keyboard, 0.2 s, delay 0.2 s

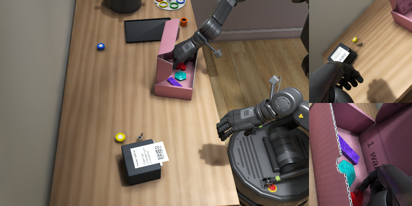R 113 1018 1030, -15 95 27, -86 0 -50, 26, tips 15 18 124, 15 72 125, 6 45 63, -10 43 56, -22 42 51. L 265 891 596, 0 100 1, 99 0 -14, 60, tips 15 -9 124, 21 -84 125, 4 -84 125, -13 -85 122, -27 -87 109. Base. Camera 1836, 0 78 63, 100 0 0

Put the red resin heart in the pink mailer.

R> r4 z3 thumb 0 -2 0 index 0 2 0 L> a20 r21 w31 j1 z4
